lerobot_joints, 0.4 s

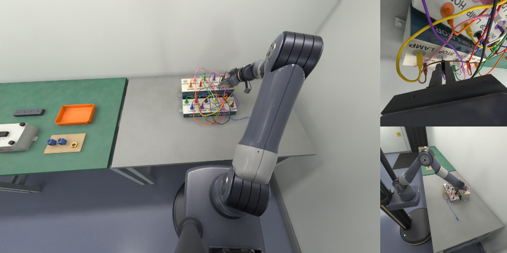R joints 16 55 72 56 51 -106, 662 -20 132, 41 55 -73, -81 59 -1, 11. Torso joints 531. Base. Camera 8 155 739, 49 1 -87, 3 -100 0
{"j1.pos": 15.7, "j2.pos": 54.7, "j3.pos": 72.4, "j4.pos": 56.2, "j5.pos": 50.7, "j6.pos": -106.5, "grip.pos": 10, "t1.pos": 531.0, "forward.pos": 0.0, "left.pos": 0.0, "turn_left.pos": 0.0}

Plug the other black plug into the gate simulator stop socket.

{"j1.pos": 15.1, "j2.pos": 55.7, "j3.pos": 71.9, "j4.pos": 56.6, "j5.pos": 50.0, "j6.pos": -106.5, "grip.pos": 0, "t1.pos": 531.2, "forward.pos": -0.1, "left.pos": -0.1, "turn_left.pos": 0.0}
